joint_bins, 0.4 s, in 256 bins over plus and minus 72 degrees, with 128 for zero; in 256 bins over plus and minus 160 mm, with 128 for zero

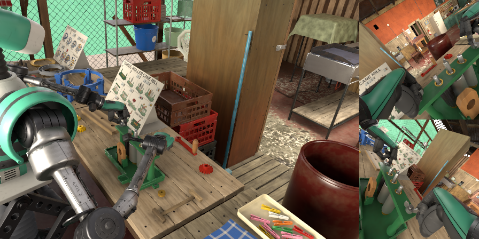R joints -12 56 6 126 63 -44 -2, 445 -239 160, 25 23 -94, 84 43 33, 0, tips 21 44 80, 17 51 126, 6 43 75, -10 40 66, -22 38 60. L joints 65 47 -82 119 21 -49 64, 487 10 161, 26 -23 -94, -84 42 -34, 0, tips 21 -44 80, 17 -50 125, 6 -43 74, -10 -41 66, -22 -38 60. Torso joints 310. Base. Camera -242 -866 840, 69 53 -49, 65 -76 8

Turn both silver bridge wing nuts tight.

123 123 127 139 114 125 137 0 128 128 128 128 128 128 128 128 128 128 128 128 128 128 128 127 141 129 133 131 136 125 0 128 128 128 128 128 128 128 128 128 128 128 128 128 128 128 128 128 128 128
